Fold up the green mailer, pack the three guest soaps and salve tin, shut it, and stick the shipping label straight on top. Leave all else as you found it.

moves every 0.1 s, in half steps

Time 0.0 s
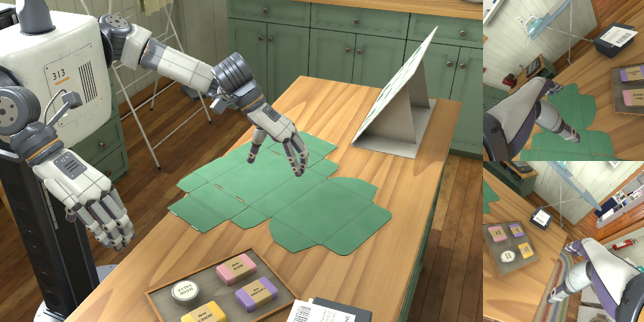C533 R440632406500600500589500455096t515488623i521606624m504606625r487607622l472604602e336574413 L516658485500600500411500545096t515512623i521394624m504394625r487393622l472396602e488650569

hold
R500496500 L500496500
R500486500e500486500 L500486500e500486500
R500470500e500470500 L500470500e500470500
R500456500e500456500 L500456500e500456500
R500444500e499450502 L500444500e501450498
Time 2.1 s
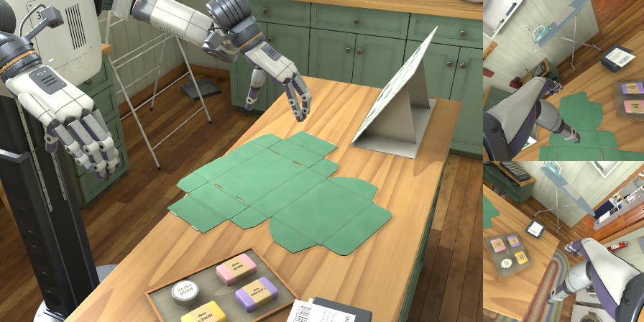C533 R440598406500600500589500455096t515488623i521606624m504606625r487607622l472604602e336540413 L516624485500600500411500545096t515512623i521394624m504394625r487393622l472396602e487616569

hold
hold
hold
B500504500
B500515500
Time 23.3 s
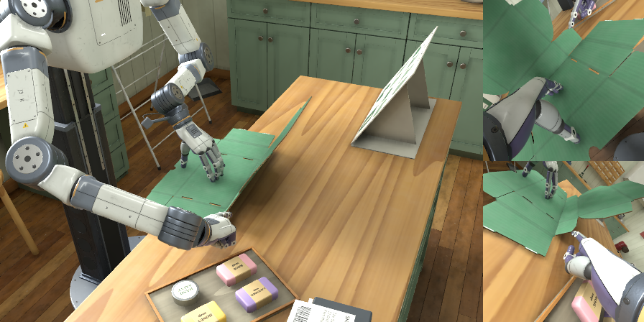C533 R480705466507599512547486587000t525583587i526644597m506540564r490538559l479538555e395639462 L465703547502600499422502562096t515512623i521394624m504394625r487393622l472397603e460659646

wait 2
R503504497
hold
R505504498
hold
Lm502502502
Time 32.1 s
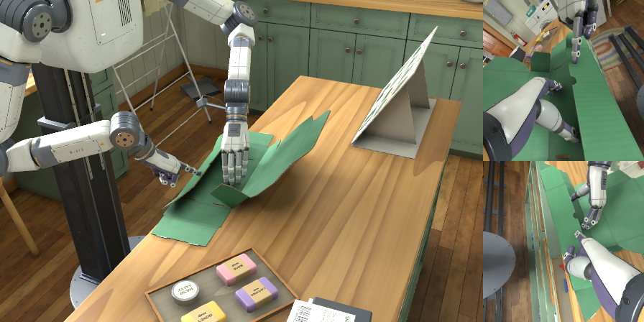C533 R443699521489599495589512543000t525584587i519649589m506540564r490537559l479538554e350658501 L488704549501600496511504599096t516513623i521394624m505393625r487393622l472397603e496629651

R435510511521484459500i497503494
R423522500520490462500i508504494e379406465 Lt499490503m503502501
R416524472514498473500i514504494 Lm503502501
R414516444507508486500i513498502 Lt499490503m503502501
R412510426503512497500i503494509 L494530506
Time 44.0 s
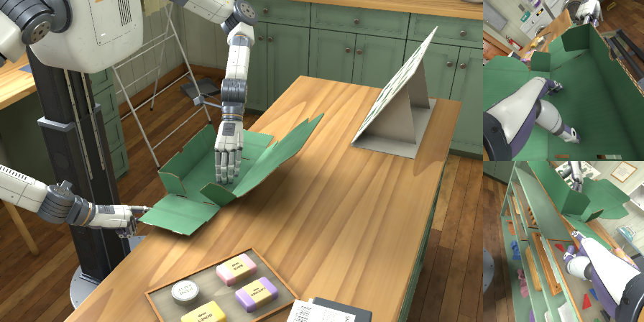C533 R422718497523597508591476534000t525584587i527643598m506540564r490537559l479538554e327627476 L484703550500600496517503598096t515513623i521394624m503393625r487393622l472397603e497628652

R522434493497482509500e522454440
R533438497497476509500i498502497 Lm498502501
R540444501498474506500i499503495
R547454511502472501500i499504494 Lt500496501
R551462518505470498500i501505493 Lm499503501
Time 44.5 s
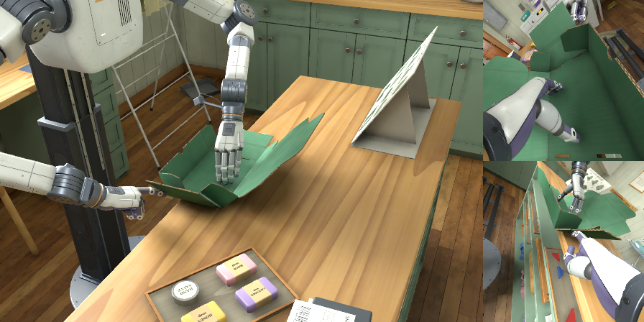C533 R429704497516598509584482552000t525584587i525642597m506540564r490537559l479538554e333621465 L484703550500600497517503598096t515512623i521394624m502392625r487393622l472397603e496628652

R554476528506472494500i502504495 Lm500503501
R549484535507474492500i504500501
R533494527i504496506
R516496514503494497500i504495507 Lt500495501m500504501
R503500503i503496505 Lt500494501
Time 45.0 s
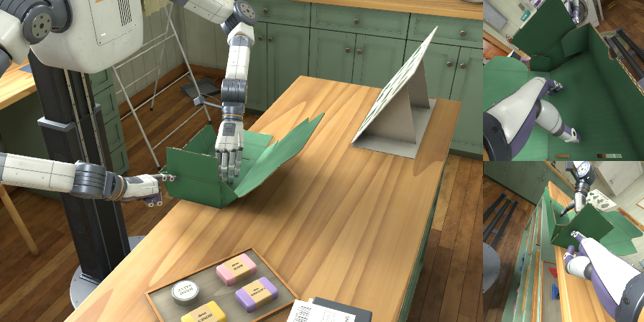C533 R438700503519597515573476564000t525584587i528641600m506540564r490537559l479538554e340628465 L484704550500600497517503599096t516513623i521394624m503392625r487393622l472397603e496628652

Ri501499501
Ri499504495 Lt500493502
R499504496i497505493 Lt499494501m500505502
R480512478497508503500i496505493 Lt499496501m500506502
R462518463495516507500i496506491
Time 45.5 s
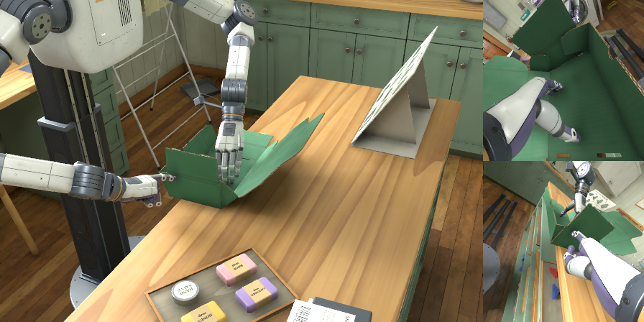C533 R437701502519597515574476563000t525584587i526643597m506540564r490537559l479538554e339627464 L484704550500600497517503599096t516512623i521394624m504392625r487393622l472397603e497628652

R465516468495514507500i498506492 Lm500507502e484520503
Ri502504496 Le465540509
Ri505497505 Le451554512
Ri509495507 Lt499495501m500507502e443558510
Ri510493508 Le440558506
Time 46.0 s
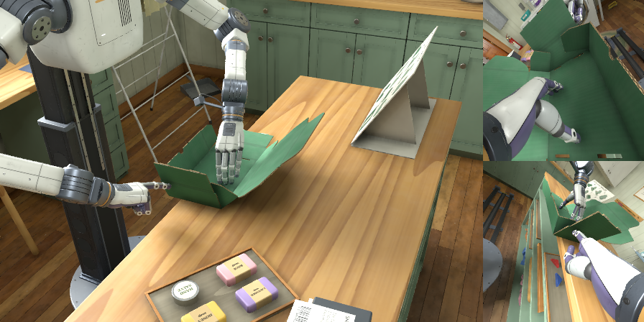C533 R432703498517598512579479558000t525584587i528644596m506540564r490537559l479538554e336623463 L484703550500600497517503599096t516512623i521394624m504392625r487393622l472397603e489636654

Ri507493507 Le438558501
Ri501496505 Lt498496501m500508502e435556498
Ri493501500 Le431556492
Ri488507493 Lm500509502e426556486
Ri488506493 Le424554481
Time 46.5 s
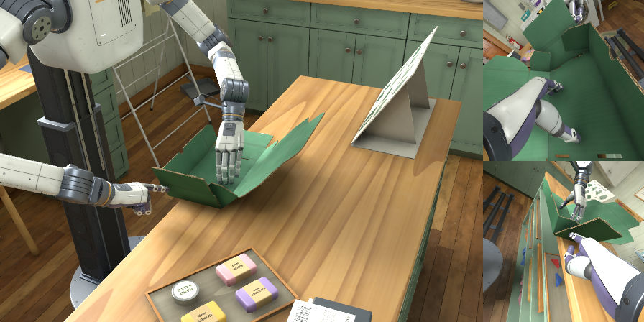C533 R432703498517598512578479558000t525584587i527640601m506540564r490537559l479538554e336623463 L484703550500600497517503599096t516512623i521394624m504392625r487393622l472397603e474649654

Ri488505492 Le421552476
Ri495505493 Le420550469
Ri504504493 Lm501509502e418546462
Ri514504494 Le416542455
Ri514504494 L501518504t498495501e414538448
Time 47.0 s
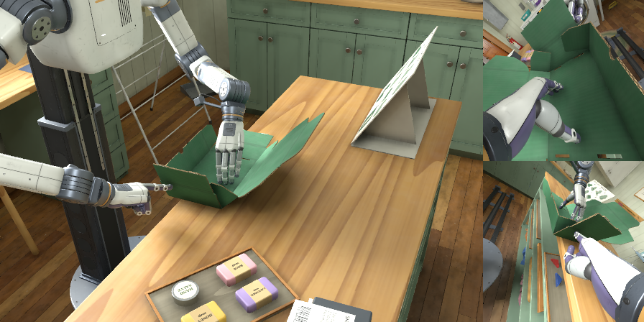C533 R432703497517598512579479558000t525584587i522646594m506540564r490537559l479538554e336623463 L484703550500600497516503599096t516513622i521394624m504392625r487393622l472397603e455660647

R493506495i514504494 L501516504m500510502e425532448
R468518482500504500500i513503493 L500514506e453518464
R442520471500506500500i508502495 L501508504t497495501
R427496472500508500500i498498502 L501500504
R426466482i488494509 L501490504m500511501
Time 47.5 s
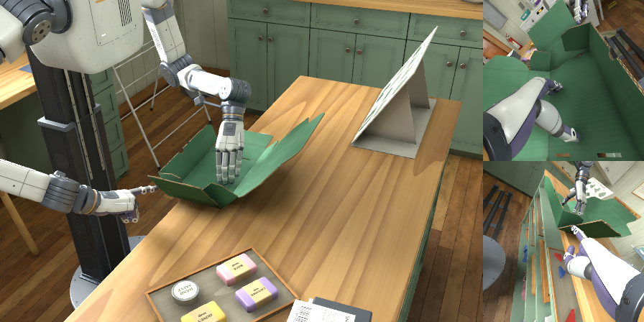C533 R423705493517598512581479555000t525584587i537649588m506540564r490537559l479538554e331616464 L484703550500600497517503599096t514510623i521394624m504394626r487393622l472397603e445664641

R433446491i489494509 L503482516t499498500m500509501
R452438498 L514474550500502500500t501503500m500503500
R475434504500496500500i499499502 L528474589t502504500m500494499
R501436509500492500500e494454492 L536480619497500501500t502504500m500492499e499470591
R517442512499488502500e503474491 L538486631495500502500m500493499e491464597
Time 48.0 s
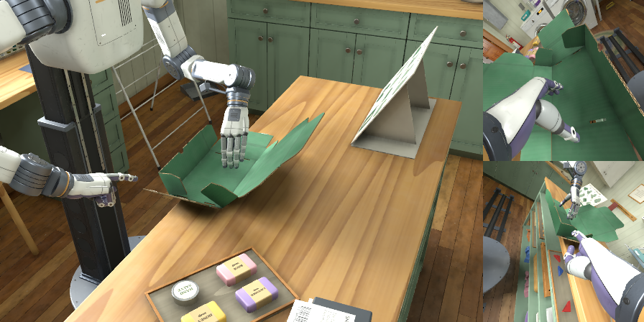C533 R413692493518598512580479556000t525584587i527644596m506540564r490537559l479538554e323599463 L488698562500600498517502598096t514511623i521394624m504399626r487393622l472397603e446660652

R530450517499488502500e511494487 L533490633495498502500e482460598
R537458522499486502500e521504482 L523490627496496501500e475456593
R544470526499486502500e542506466 L506494608497492501500m500499500e461460580
R547482528497488501500e559506455 L491498586496492501500e452466562
R549490528497488501500e553522466 L484502575497490501500
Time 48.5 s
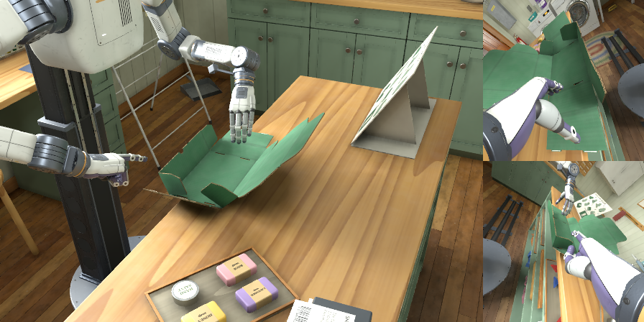C533 R422681498515598512573481565000t525584587i527644597m506540564r490537559l479538554e331599457 L493696593499600493513507599096t515512623i521394624m504394625r487393622l472397603e439651673

R551492529497488501500e533564497 L482502574496490501500
R557494535499486504500e521610524 L475504576496488501500
R562496541497486503500e529636542 L468506578496486501500
R570496546497484503500e551648552 L463506580496484501500
R586500556494480504500e587650552 L453508585496480501500
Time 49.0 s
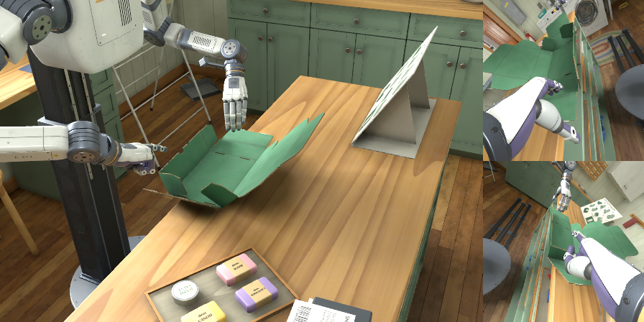C533 R436680507511599511566484574000t525584587i527644597m506540564r490537559l479538554e339623462 L486697611500599489502511599096t515512623i521394624m504394625r487393622l472397603e422642683

R603504569494478506500e628638546 L437512586496476501500
R610510580489478507500e654618544 L419518571496472501500
R608516585487482508500 L410522551498472499500
R606522589487482508500 L401524533500472500500
R601532587487484508500 L406524519502474501500
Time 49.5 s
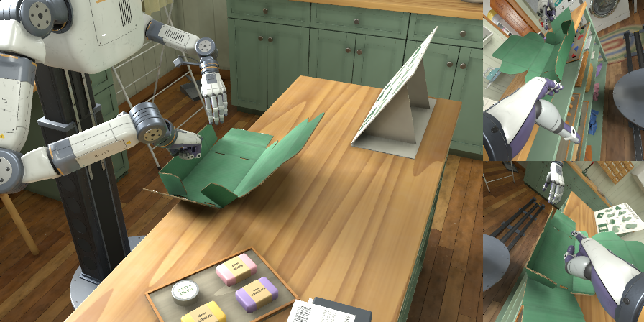C533 R458683524504600505554494584000t525584587i527644597m506540564r490537559l479538554e374651474 L470700626503599486483514597096t515512623i521394624m504394625r487393622l472397603e392630682

R579562577490490505500 L425522495500480500500
R553584566495494502500 L447518477500488500500
R523566538 L473510475
hold
hold
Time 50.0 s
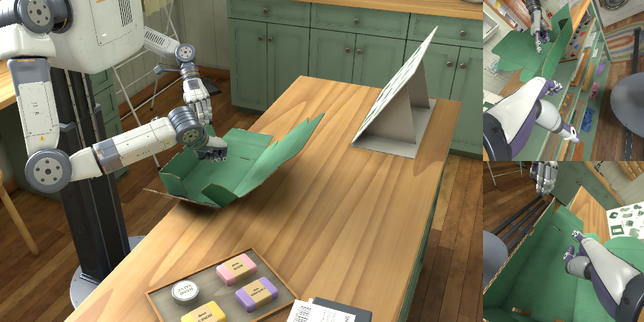C533 R473696538500600500548500588000t525584587i527644597m506540564r490537559l479538554e389657484 L456704624504599487471514595096t515512623i521394624m504394625r487393622l472397603e380626676

hold
hold
hold
Rt494482520i497479518m500498521r500498520l502496515
Rt489433538i494453529m499529556r498524555l500505541
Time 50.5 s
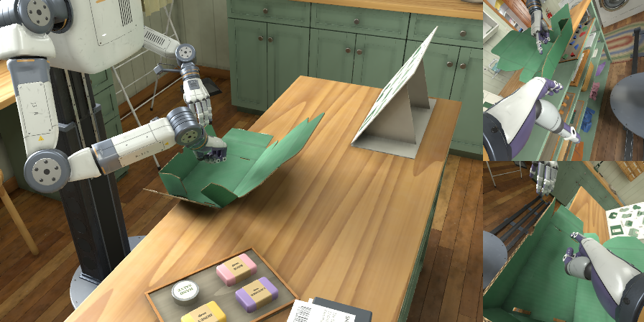C533 R472696538500600500548500588000t523575599i525632608m506537577r490534571l480533564e389657484 L456704624504599487471514595096t515512623i521394624m504394625r487393622l472397603e380626676

Rt490419534i495468522m498564557r497567559l495539552
Rt494428515i497486508m499561535r498564539l492567532
Rt500463500i499496502l495559506
Rt501483497i500499501m500515499r500514498l497527495
Rt500491498r500509498l500509496
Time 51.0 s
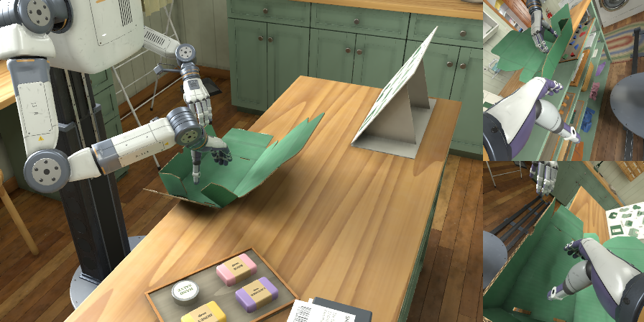C533 R472696538500600500548500588095t516493624i521605624m504602626r488600623l472600605e389657484 L456704624504599487471514595096t515512623i521394624m504394625r487393622l472397603e380626676

Rl500505497
Rm500501500
Rl500502499
Lt500488501i501489495m500509500r500506500l500506503
Lt498482502i502492496m500518501r500516503l498510505
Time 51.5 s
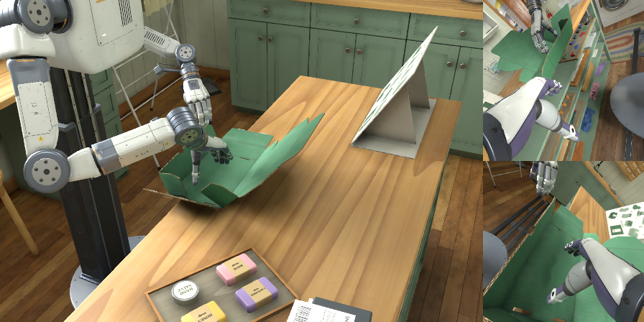C533 R472696538500600500548500588096t515487623i521606624m504606625r488607621l472605602e389657484 L456704624504599487471514595096t515507624i522389622m504399626r487397622l473401605e380626676

Lt498471504i503493497m499518501r498518503l496516507
Lt500464503i503491495m499515501r497519501l497516505
Lt506457497i502490494m500518497r498518500l498517504
Lt506455489m501517497r500518498l500517502
Lt507460482i500493495m501517495r502517497l502516501
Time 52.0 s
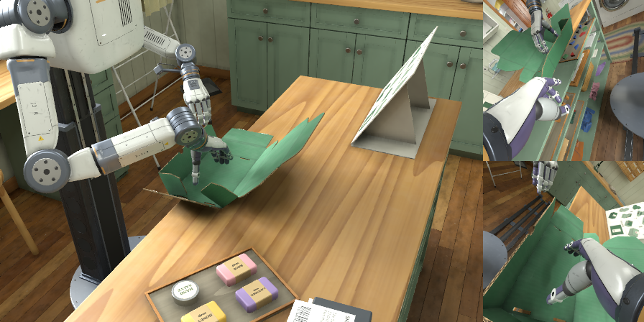C533 R472696538500600500548500588096t515487623i521606624m504606625r488607621l472604602e389657484 L456704624504599487471514595036t518454624i525380618m504426624r485425624l469428613e380626676

Lt505470480i500493496m501516494r502517496l504515499
Lt505480480i501493495m501516493r502516494l506515498
Lt504487481i501493495m500515492r502516493l506514497
Lt503491483i501493495m500514491r502515492l506514495
Li501492493m500513490r502514491l503507497
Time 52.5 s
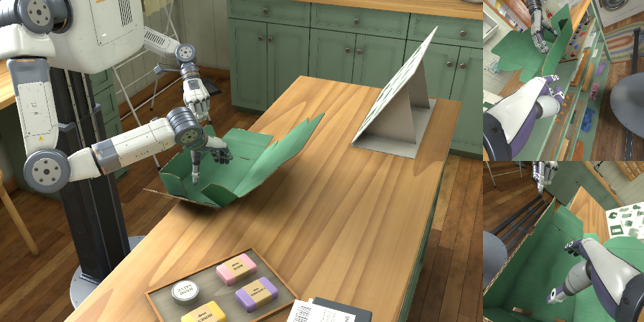C533 R472696538500600500548500588096t515487623i521606624m504606625r488607621l472604602e389657484 L456704624504599487471514595000t526418593i525370611m504451613r488451614l478452610e380626676

Lt500498494m501512489r502513490l502505498
Lt504500498i500494494m500511488r502512489l502505497
Lt505501499m500510488r502511489l504502498
Lt505501499i500494494m500508487r501510488l505500499
Lt505501499i501494494m500507487r501509487l506503497
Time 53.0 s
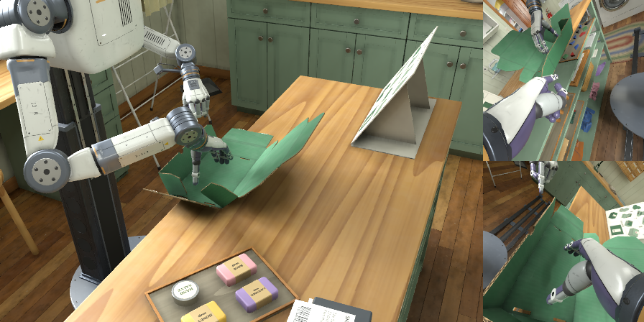C533 R472696538500600500548500588096t515487623i521606624m504606625r488607621l472604602e389657484 L456704624504599487471514595000t531417587i525365607m505468594r491470597l477458607e380626676

Lt502500500i501494494m500504489r501507488
Lt498500501i501494494m500502491r501504490
Lt495500501i501495494m500499494r500501493l503503497
Lt495500501i501495494m500498495r500500494l503503497
Lt496499500i501496494m500498495r500499495l504503497
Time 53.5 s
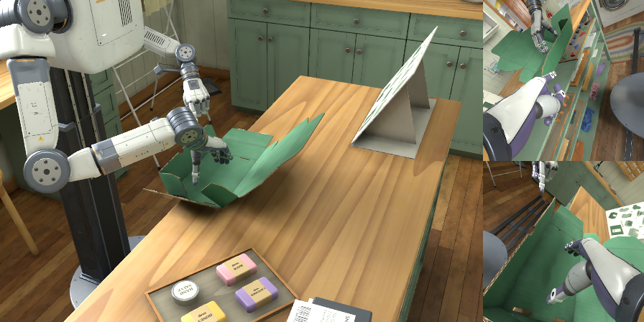C533 R472696538500600500548500588096t515487623i521606624m504606625r488607621l472604602e389657484 L456704624504599487471514595000t529417587i527359600m505471579r492477582l478464603e380626676

Lt497499500m500498495r500499495l504503496
Li500497496m500498495r500498495l503501497
Lt499500500i500497496m500497496r500498495l503500497
Lm500497496r500498495l503501497
Lm500497496r500498495l503501496
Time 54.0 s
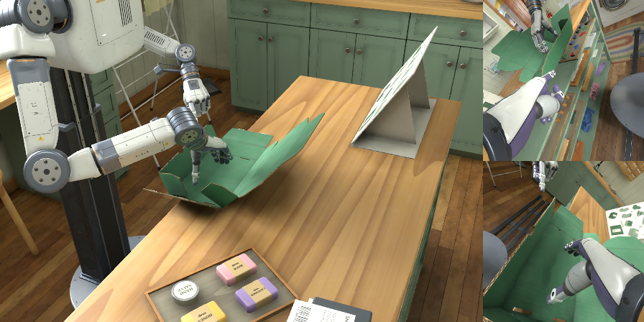C533 R472696538500600500548500588096t515487623i521606624m504606625r488607621l472604602e389657484 L456704624504599487471514595000t526416587i527356597m505467572r492474573l483467597e380626676

Lm500497496r499498496l503501496
Lm500497496r499497496l502501496
Lm500497496r499497496l502501496
Lm500496497r500497496l502501496
Lm500497498r500497496l502501495
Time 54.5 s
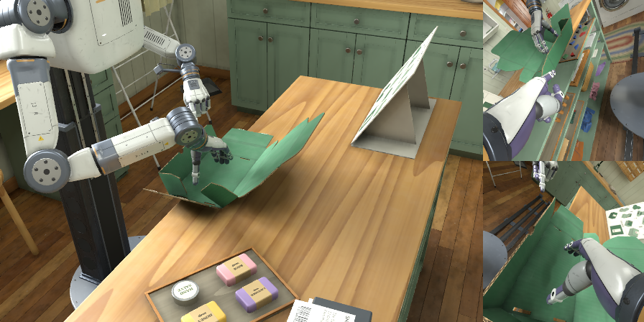C533 R472696538500600500548500588096t515487623i521606624m504606625r488607621l472604602e389657484 L456704624504599487471514595000t526416587i527356596m505461565r491469565l485469591e380626676

Lm500498499r500497497l502501495
Lr499496497l502501495
Lr499496497l502501495
Lr499496497l502501495
Ll501501495
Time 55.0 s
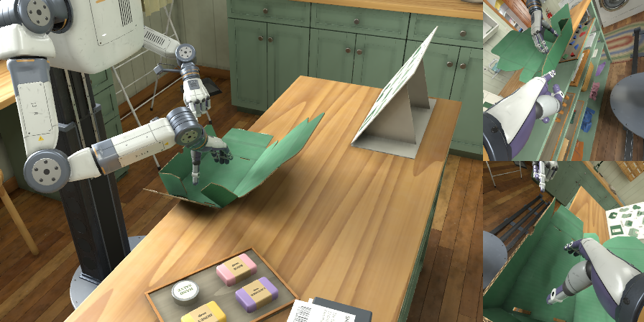C533 R472696538500600500548500588096t515487623i521606624m504606625r488607621l472604602e389657484 L456704624504599487471514595000t526416587i527356596m505460564r490463559l486471585e380626676

Ll501501495
Ll501501495
Ll501501495
Ll500501495
Ll500501495
Ll500501495
Ll501500495
Ll501500495
Ll501499496
Ll501499496
Ll501499496
Ll500499496
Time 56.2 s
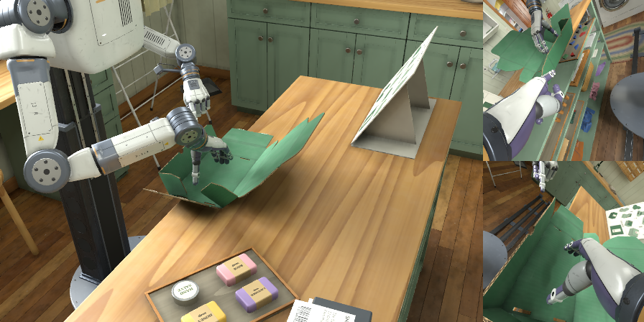C533 R472696538500600500548500588096t515487623i521606624m504606625r488607621l472604602e389657484 L456704624504599487471514595000t526416587i527355596m505460564r490462558l483472569e380626676

Ll500499496
Ll500498496
Ll501498496
Ll500498496
Ll500498496
Ll500498496
R500502500 Ll500498497
R503520497500498500500 Li500499499l500497497
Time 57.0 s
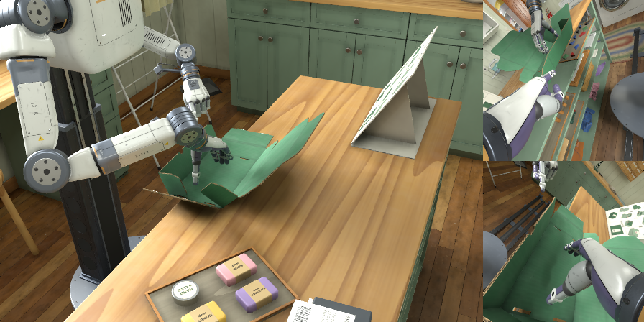C533 R472696538500600500548500588096t515487623i521606624m504606625r488607621l472604602e389657484 L456704624504599487471514595000t526416587i527355596m505460564r490462558l481468560e380626676

R506544494500496500500 Ll500497497
R506552494 Ll500497497
R503540497500498500500 Ll500497497
R500520500 L519498481504498501500l499497497e512522491
R498516499 L547496457509498503500i500501501e533552484
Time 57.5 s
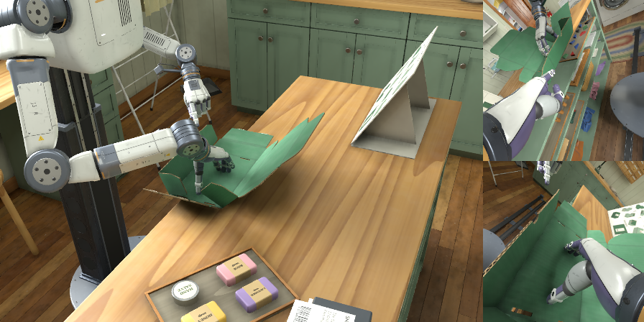C533 R473703537502600501546498589096t515487623i521606624m504606625r488607621l472604602e389657485 L458704622504599488470513595000t526416587i527355595m505460564r490462558l479463555e381627675

L571494451509504503500l500499499e560566492
L577494464506514502500i500501501e582560508
Rm499501501 L573496479502520501500i500501501e593550520
Rt500501500m499502501 L570496483500524500500i499501501e597542520
L568500476500526500500i498502501
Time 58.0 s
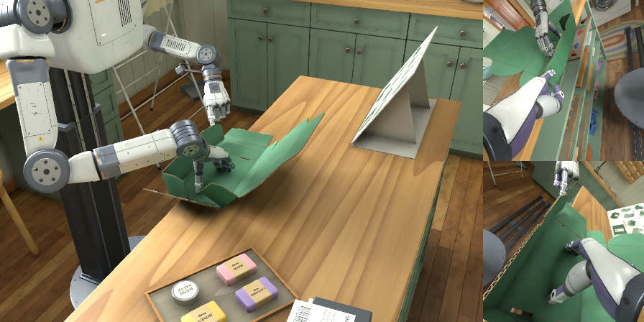C533 R474703537502600502546498589096t515487623i521606624m504605625r488607621l472604602e389657485 L473703615501600491481509598000t526416587i528357597m505460564r490462558l479462555e399641677

Rm499503501 L567506467500532500500i497501500
L560512458500534500500i496500499
Rt501502501 L557514454500536500500i496497497
Rm498503501 L548516449500538500500i497497498
L542516443500538500500i499500501
